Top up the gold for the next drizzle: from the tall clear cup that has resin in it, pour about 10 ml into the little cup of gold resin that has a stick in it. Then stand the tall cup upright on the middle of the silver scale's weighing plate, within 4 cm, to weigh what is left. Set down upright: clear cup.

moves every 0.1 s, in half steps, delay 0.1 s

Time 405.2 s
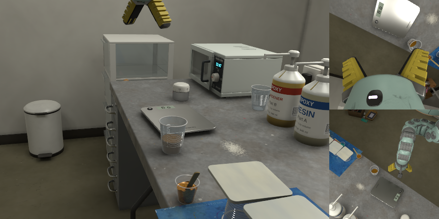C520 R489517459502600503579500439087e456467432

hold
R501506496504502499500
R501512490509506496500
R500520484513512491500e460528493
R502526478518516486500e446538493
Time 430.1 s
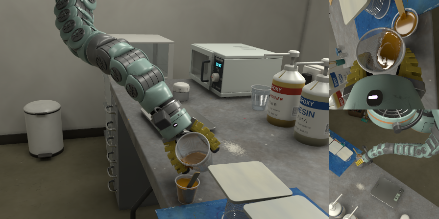C520 R521574384561573468421557479052e458527425

R497500534467496514500
R494496550468488510500
R493492571469478506500
R490492582472474503500e455516527
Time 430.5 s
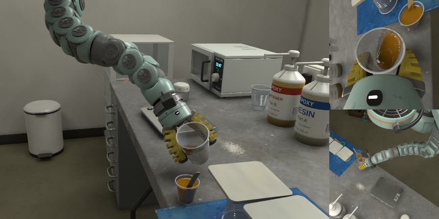C520 R520573393557569455418542461052e454527430

R490492587475472501500e458520532
R490492587477472502500e462518531
R488494588476472504500
R490490587477472502500
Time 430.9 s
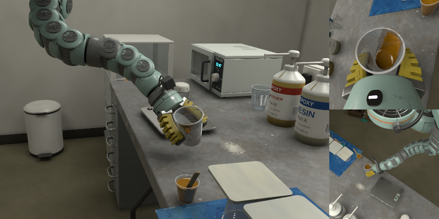C520 R518572412565561455428530438052e445530437

R490492587477472502500
R490492587476470504500
R490494589476470504500
R490498595477474502500e488520536
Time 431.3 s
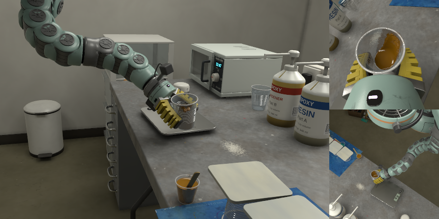C520 R516570432573555460444516419052e439532442

R489504601479476502500e492526543
R489510592483482501500
R493514579489488501500
R494514560493492502500
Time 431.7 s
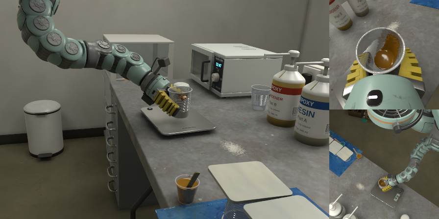C520 R514571452578551464457503410052e437537450

R495510542496494501500
R498504522
hold
hold
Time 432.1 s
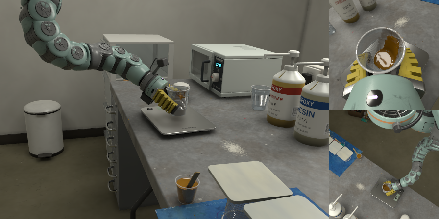C520 R513572460579550466460501408052e438539455

R500500500499500502500
hold
R500500500
hold
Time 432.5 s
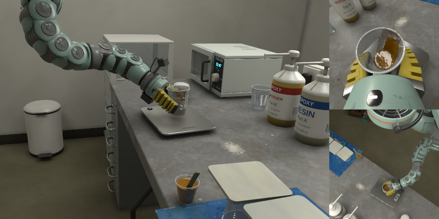C520 R514572460579551466460500408052e438539455

hold
hold
hold
hold
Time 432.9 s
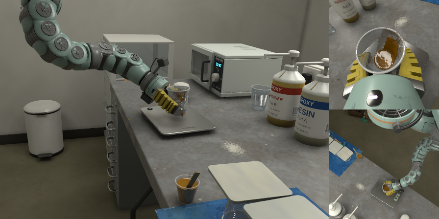C520 R513572460579551465460500408052e438539455

hold
hold
hold
hold
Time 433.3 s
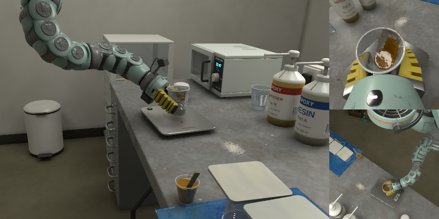C520 R513572460579551465460500408052e438539455

hold
R500508500
R500518500
R500518500
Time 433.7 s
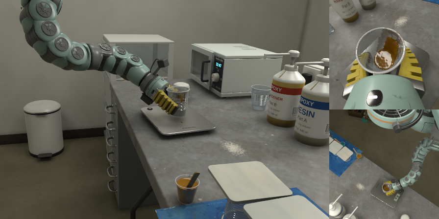C520 R513574460579551465460500408052e438539455

R501510502
hold
hold
R498500499
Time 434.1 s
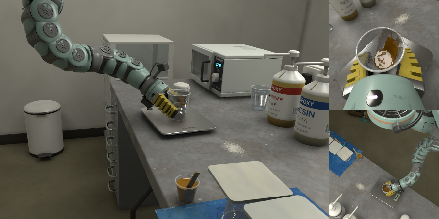C520 R514576460579551465460500408052e439541456

hold
R500500500
R500500500500500500535
hold
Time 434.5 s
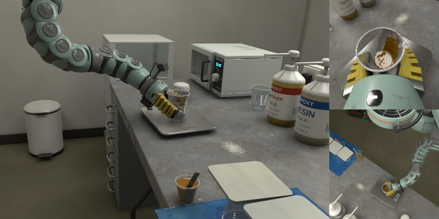C520 R513576460579551465460500408052e438541456

R500500500
hold
hold
hold
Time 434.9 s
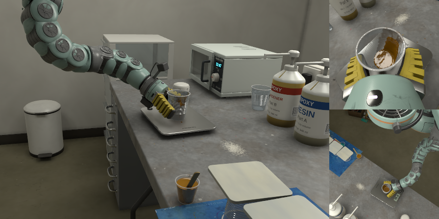C520 R513576460579551465460500408076e438541456

hold
hold
R495498503
R486492506501502502500
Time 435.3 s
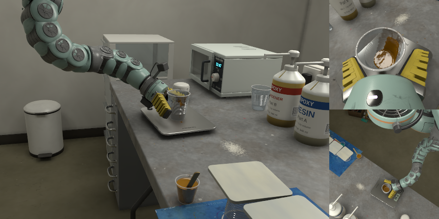C520 R513576460579551465460500408087e438541456

R472486511503506503500
R460480516503508505500
R453474518504512509500e474494520
R455466519507518512500e475494537
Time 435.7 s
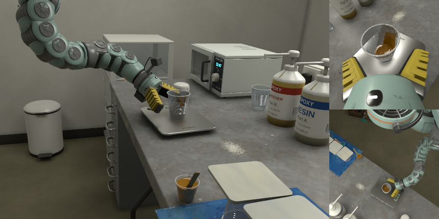C520 R507572463576554463456501410087e435539457

R462462516508522515500e491490541
R472462513510524517500e506486539
R477464508510524517500e513488543
R479468509510522517500e512490547
